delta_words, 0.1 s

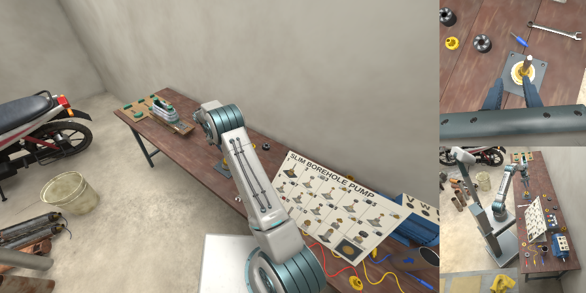R 21 654 608, 49 86 -14, -28 0 -96, 31. Base. Camera 794, 0 73 69, 100 0 0

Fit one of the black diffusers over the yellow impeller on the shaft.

R right 44 down 11 away 30 ccw 3
